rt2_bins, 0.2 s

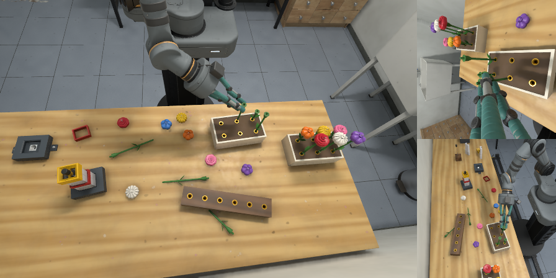R 401 163 160, 21 78 -58, 76 -51 -41, 17. Base. Camera 764 -32 730, -40 12 -91, 10 99 9

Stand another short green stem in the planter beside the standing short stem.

0 127 128 122 128 128 128 229 128 128 128
